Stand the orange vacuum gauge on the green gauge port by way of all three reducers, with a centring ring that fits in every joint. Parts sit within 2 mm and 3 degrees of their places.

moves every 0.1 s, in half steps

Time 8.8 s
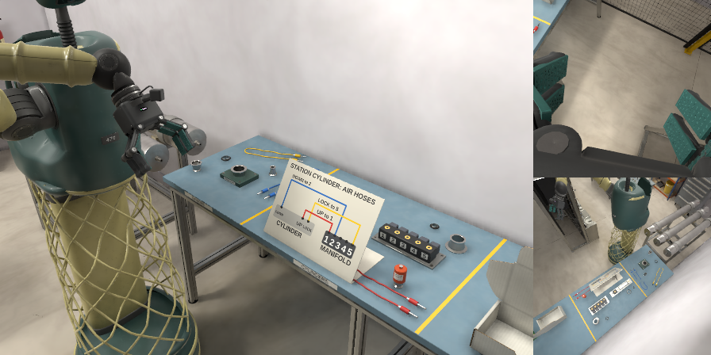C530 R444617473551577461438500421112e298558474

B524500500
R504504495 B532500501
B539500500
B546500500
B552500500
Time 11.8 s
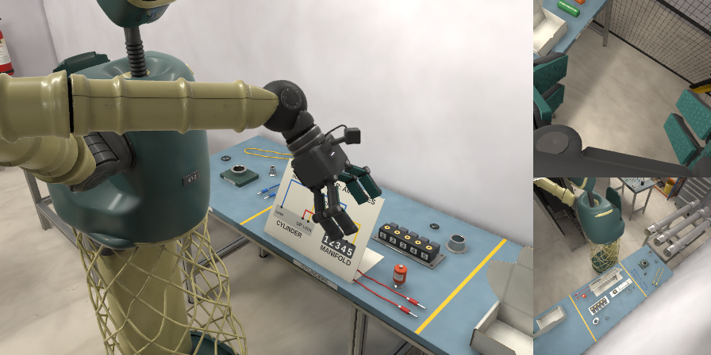C530 R538618420557576470453500412112e393558398

B496500555
B496500559
R502500505 B496500563
B496500568
B495500571
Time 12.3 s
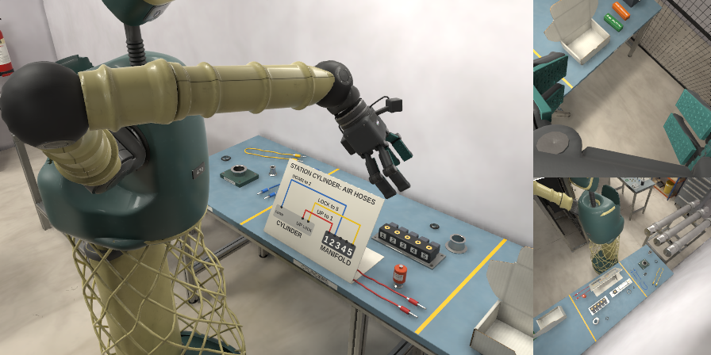C530 R564618456562577483474500404112e428558401

B495500574
B495500578
B494500580
B494500582
R499498504 B494500584
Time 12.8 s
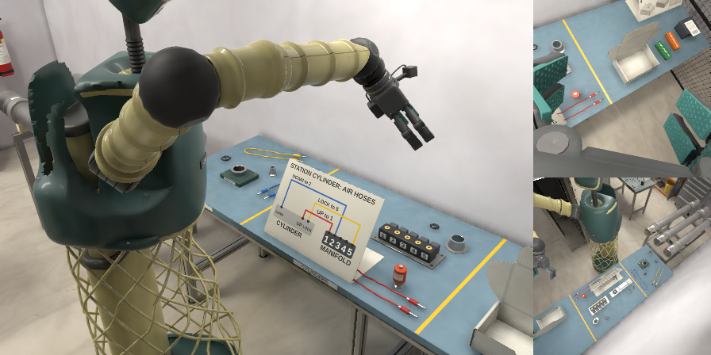C530 R585618508564577502503500400112e471558416

B494500585
B494500586
B494500587
B494500587
B494500587
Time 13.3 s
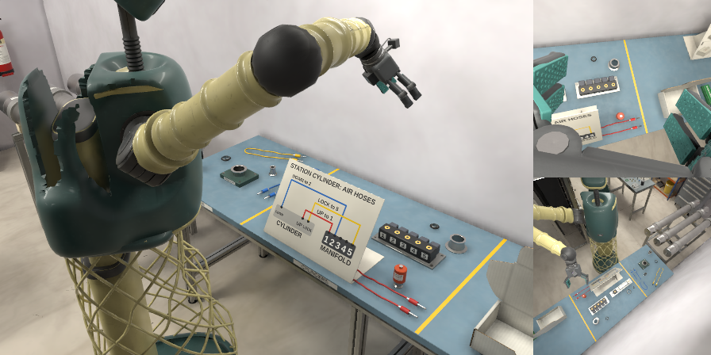C530 R589618570560577522534500406112e509558447

B494500586
B494500585
B494500583
B494500582
B495500580
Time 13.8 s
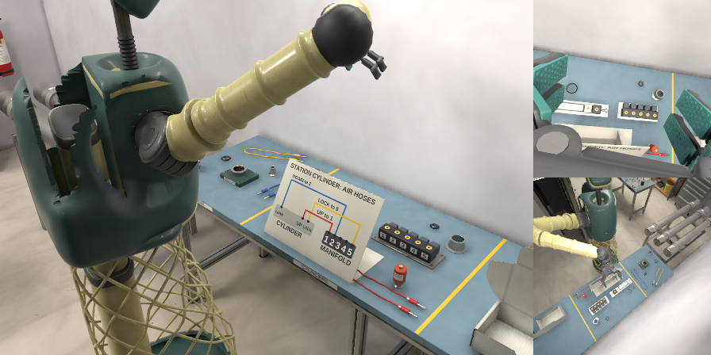C530 R573618628551577540562500421112e536558486

B495500576
R500500500 B495500573
B495500570
B495500566
B495500561
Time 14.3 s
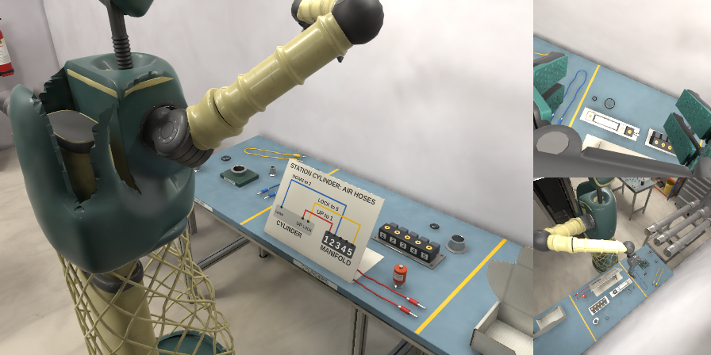C530 R547618672538577552580500440112e549558526

B496500557
B496500553
R501500498 B496500548
B497500542
B498500536
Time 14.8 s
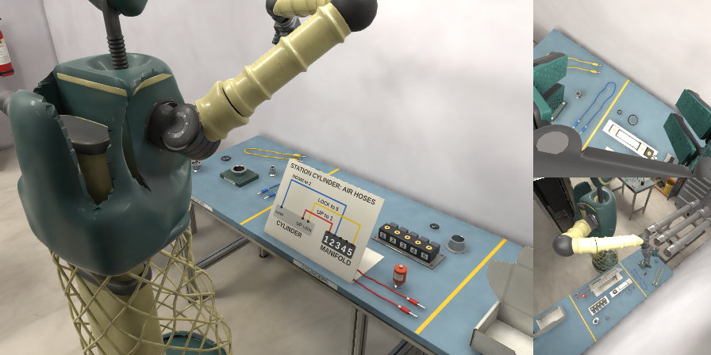C530 R521618698528577558590500457112e551558555

B498500531
B498500526
R501498498 B498500520
B499500513
R501498496 B499500508
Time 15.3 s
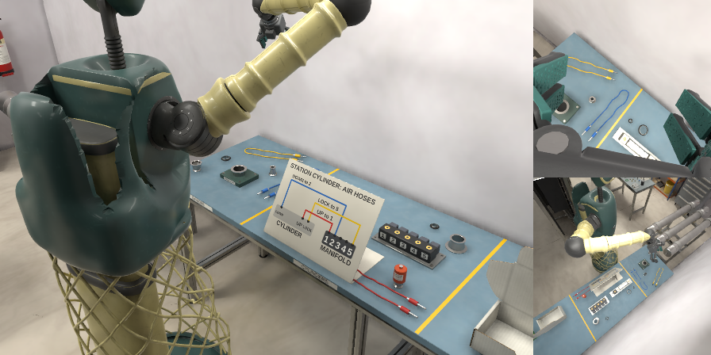C530 R507618708522577560594500465112e550558568

hold
hold
hold
R508522495500502500500
R519546488500504500495
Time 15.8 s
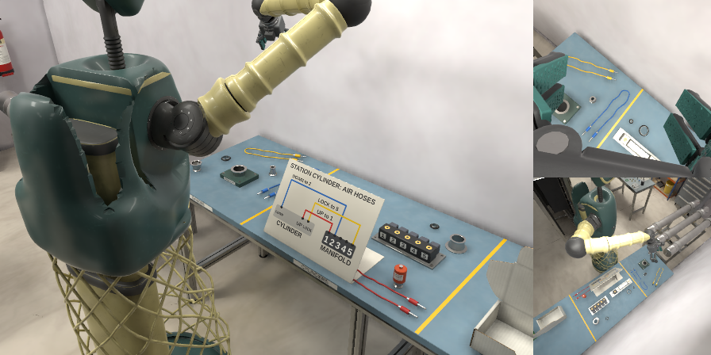C530 R508621708523577560594500465112e550559568

R532572482497506501500
R541588477497508501494
R543598476497508501500
R541598475497508501496
R541600475497508501500
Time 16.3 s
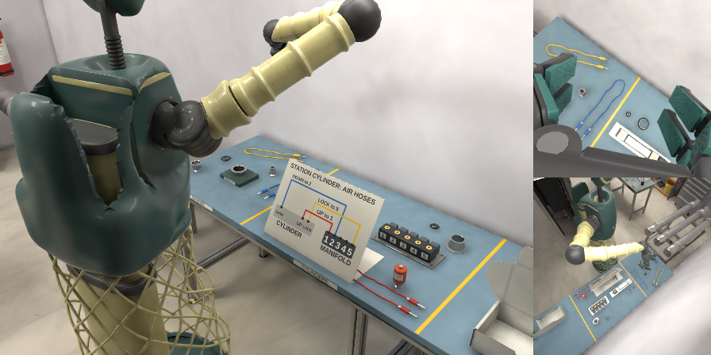C530 R519645702526578557591501458099e557568566

R541600475497508501496
R543600476497508501500e527552495
R543598476497508501496e527554495
R541598475497508501500
R541598475500508500497
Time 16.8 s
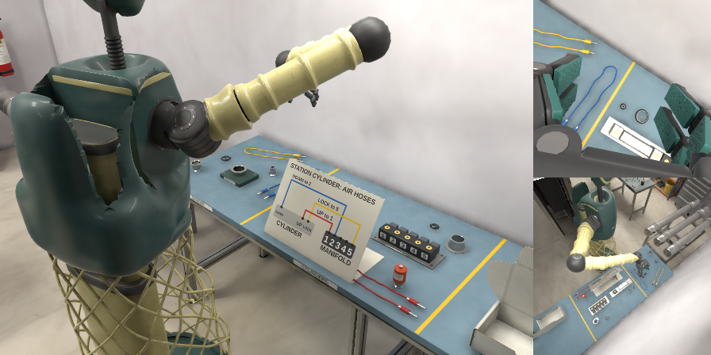C530 R531672696529580553587501451090e564581565

R542598473498510499500
R544598474497510501496
R543598476497508501500
R541598475497508501496
R542598473497508501500
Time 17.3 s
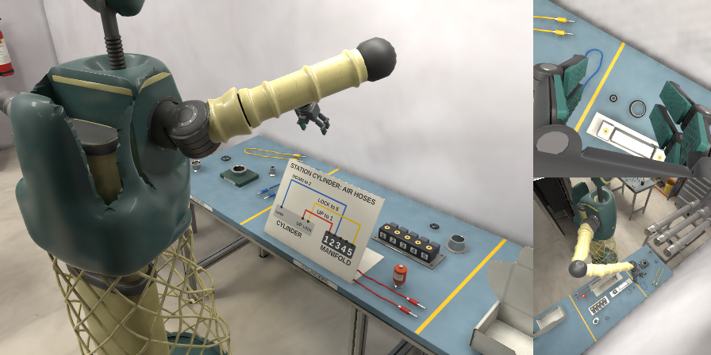C530 R543699689532581549583501444081e569594565

R544598474500508500500
R543598476500508500500
R541598475497508501500
R544598474497508501500
R542598473497508501500
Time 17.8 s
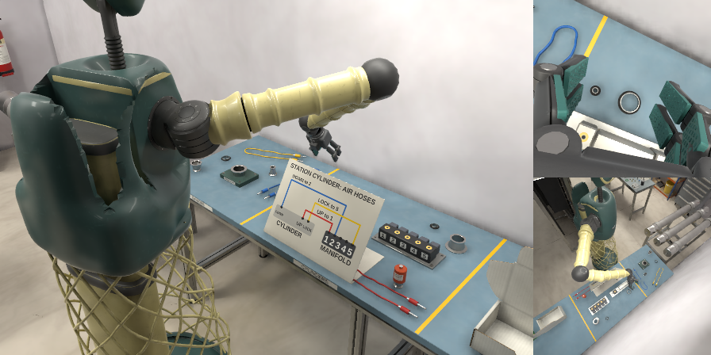C530 R556727682535582545578500438081e572608565

R542598473497508501500
R541596475500508500500
R538594478500508500500
R533588480498508499500
R522570487
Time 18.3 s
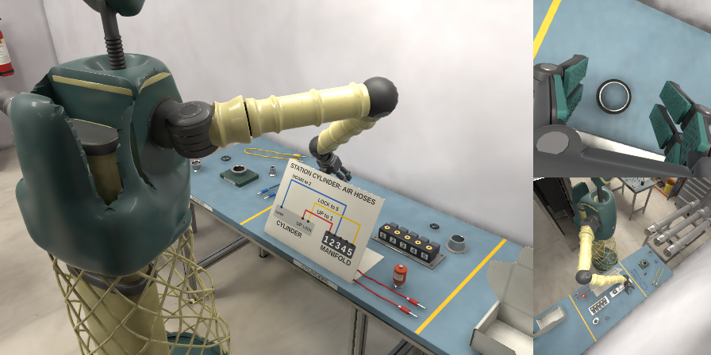C530 R566752676538583541574499432081e574623568

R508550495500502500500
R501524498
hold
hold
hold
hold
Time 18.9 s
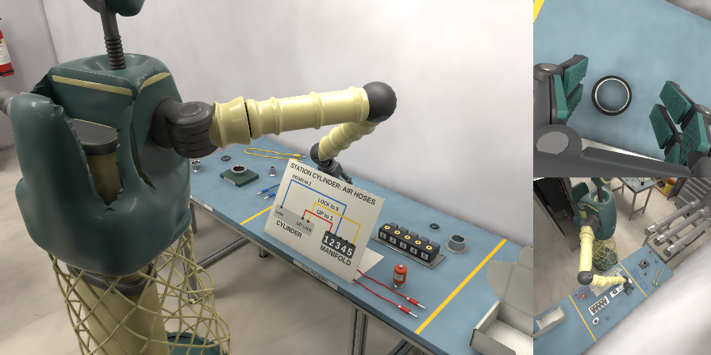C530 R567757676538583541573500432082e574627569

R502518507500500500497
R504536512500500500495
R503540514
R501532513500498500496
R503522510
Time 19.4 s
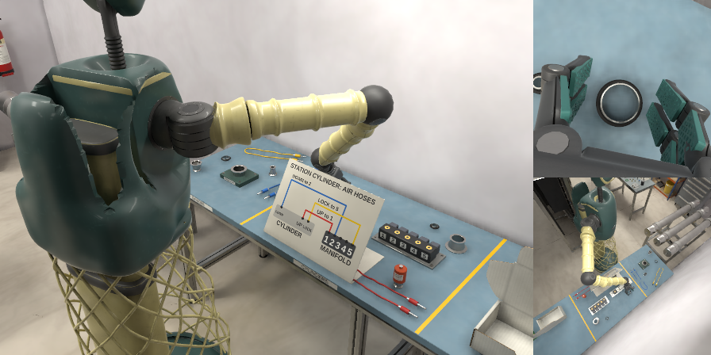C530 R568765679538583541574500432073e573631575

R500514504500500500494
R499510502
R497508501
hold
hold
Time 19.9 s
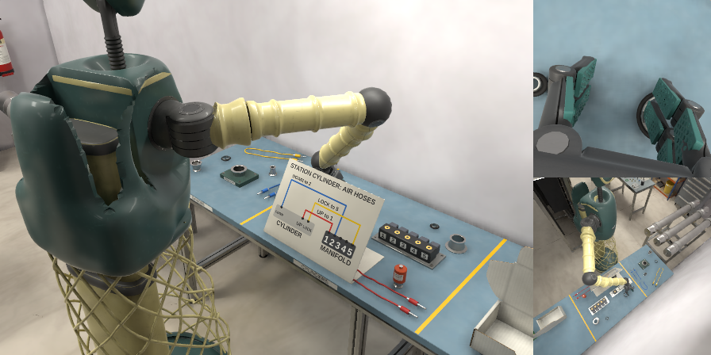C530 R568768679538583541574500432067e572633576

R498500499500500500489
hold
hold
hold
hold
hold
